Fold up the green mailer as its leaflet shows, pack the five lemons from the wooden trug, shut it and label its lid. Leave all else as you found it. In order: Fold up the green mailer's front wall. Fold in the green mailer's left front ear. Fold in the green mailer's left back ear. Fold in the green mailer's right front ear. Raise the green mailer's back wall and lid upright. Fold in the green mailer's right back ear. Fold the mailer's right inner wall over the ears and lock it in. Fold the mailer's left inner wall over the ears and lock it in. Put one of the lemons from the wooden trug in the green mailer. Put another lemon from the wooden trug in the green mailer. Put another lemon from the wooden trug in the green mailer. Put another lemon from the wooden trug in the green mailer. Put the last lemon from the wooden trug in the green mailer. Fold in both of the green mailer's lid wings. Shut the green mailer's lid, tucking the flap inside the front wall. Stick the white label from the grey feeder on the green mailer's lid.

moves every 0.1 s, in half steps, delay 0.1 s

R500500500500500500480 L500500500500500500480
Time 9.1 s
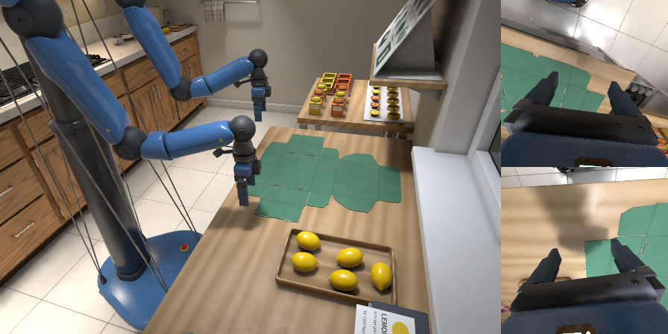C535 R487667445500600500520500598094e407614443 L501652556500600500520500598094e425616550

R513496481499500496500 L521504485499500496500
R533492453499500489461 L551510462499502489460
R542492441497502487500 L565514451497502487500
R540494442495502486460 L562514454496502484460
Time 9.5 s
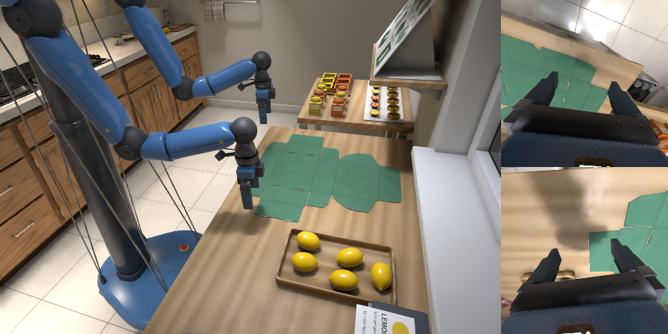C535 R491666439505600499520500598088e408614442 L508653551505600499521500598089e427615550

R536492450496502484460 L554512459496500484460
R530492456496502484460 L549508463496500484460
R530492458496502484464 L546508467496502482461
R530492458496502484463 L544508466496502482461
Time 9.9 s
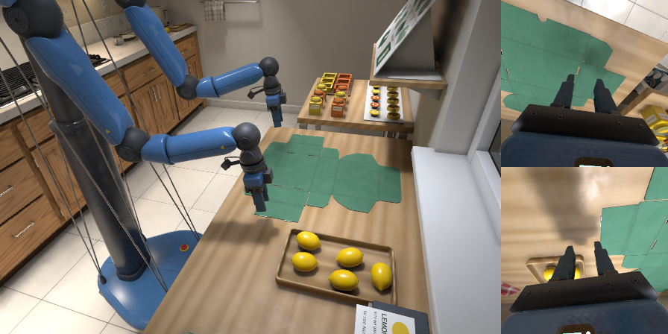C535 R499665428516599496522500598030e411613439 L520656542516599496521500598031e432613547

R535490453496500482500 L552510460496502482500
R541490445497502481500 L564512453495502480500
R552488427495502478500 L580516440493502478500
R564486407494502476500 L595518430494502476500
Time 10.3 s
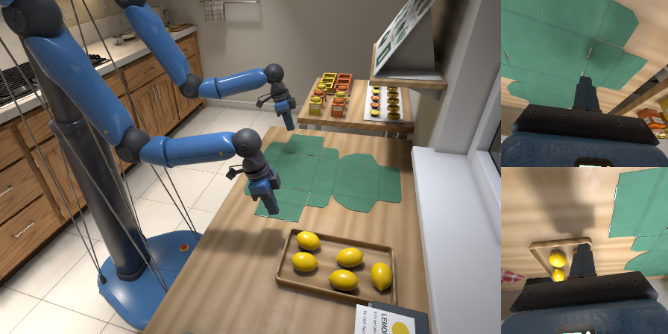C535 R510663413532595493523500597000e413612435 L536659530532594492523501597000e438610544

R553488425495502480500 L575514443497502481500
R523494467 L532506473
hold
hold
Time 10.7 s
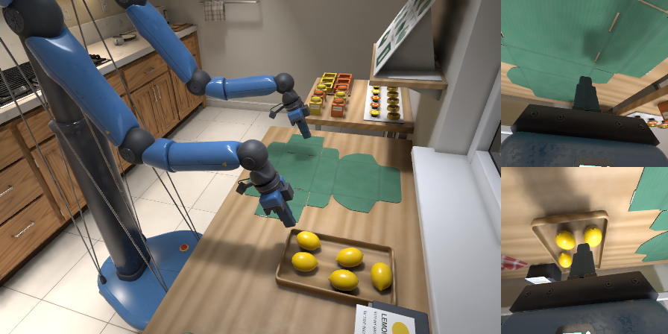C535 R517662403539591491524500597000e417610431 L546662522539591491524500597000e444607541

hold
hold
B500501500
B503508498
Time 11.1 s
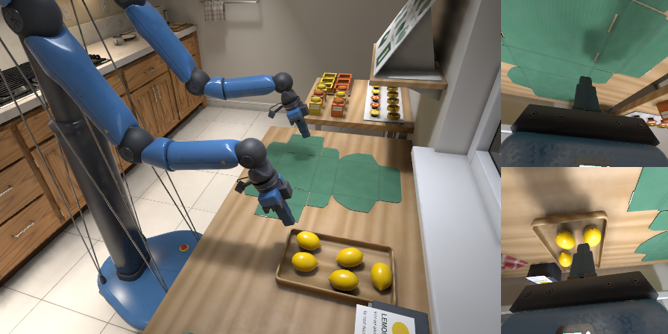C535 R516661404540591490524500597000e416610431 L545661523540591490524500597000e443607541

B507519494
B511532491
B515542489
B518550487
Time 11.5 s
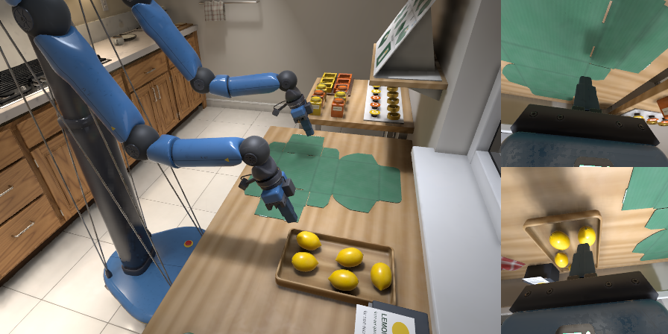C535 R521661411540591490526500597000e422610442 L553661529540591490526499597000e451607551

B520555485
B520557484
B520555485
B518549486
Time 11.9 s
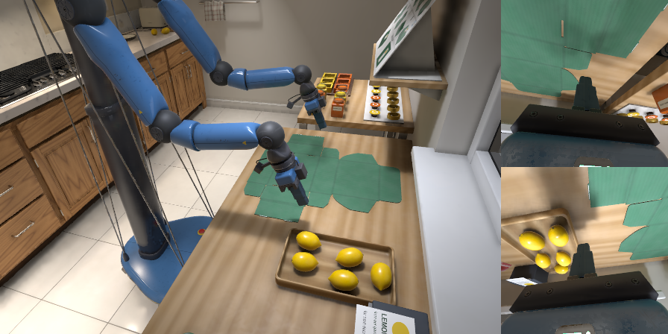C535 R530661426539591487530500595000e430610457 L567662543539591488530500595000e464607565

B515542488
B512533491
B508522494
B503510497
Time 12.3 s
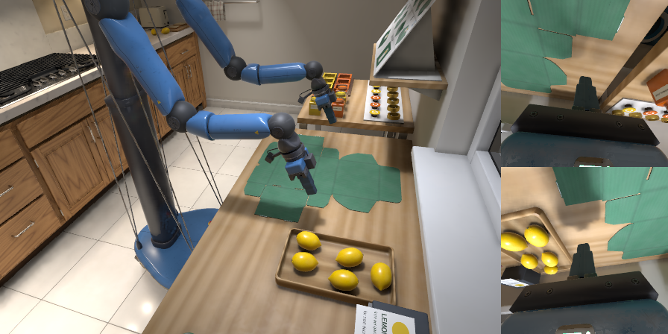C535 R537661436538591486533501594000e439610472 L578662552538591486533500594000e477607579

hold
hold
hold
hold
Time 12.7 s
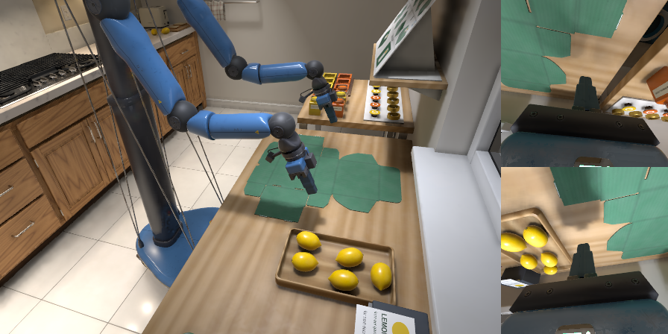C535 R537661436538591486534500594000e440610474 L578661551539591486534500594000e478607580

hold
hold
hold
hold
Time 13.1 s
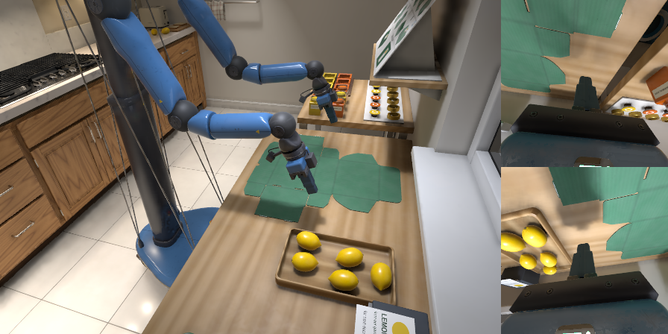C535 R537661437538591486533500594000e440610474 L579662552538591486533500594000e478607581

hold
R498502499 L498502499
R500516500e500516500 L499516502e500516500
R501532502e500534500 L501534502e500534500
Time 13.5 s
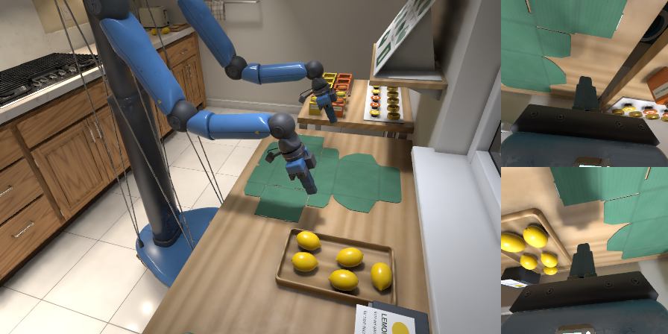C535 R537663436538591486533500594000e440611474 L578663552539591486534500594000e478608580

R502544501e500542500 L502546501e500542500
R500548500e500540500 L501548498e500540500
R498546499e500540500 L499544498e500538500
R498538499e500540500 L498538499e500540500
